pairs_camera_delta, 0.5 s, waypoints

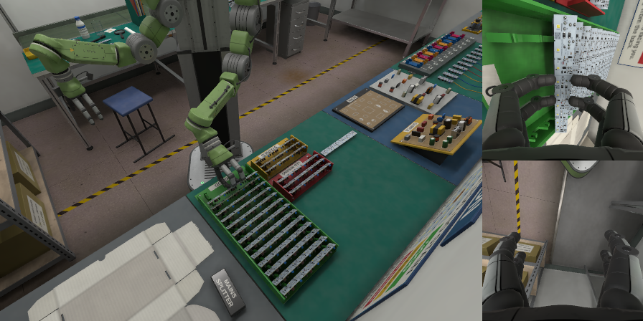R -616 -191 995, 4 67 74, 78 44 -44, 126, tips 18 -74 147, 18 74 147, -18 74 147, -18 -74 147. L -17 87 854, 49 87 9, 39 -12 -91, 19, tips 19 18 130, 18 -17 130, -18 -17 130, -18 17 130. Base. Camera 736, -4 -67 -74

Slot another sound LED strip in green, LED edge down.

R: position x=+0 y=+0 z=+0 ring ring_x=+0 ring_y=+0 ring_z=+0 | L: position x=-7 y=+2 z=+17 grip=-4 thumb thumb_x=+0 thumb_y=-1 thumb_z=+0 index index_x=+0 index_y=+3 index_z=-2 middle middle_x=+0 middle_y=+4 middle_z=-2 ring ring_x=+0 ring_y=-6 ring_z=-4 | base forward=+0 left=+0 turn_left=+0.0
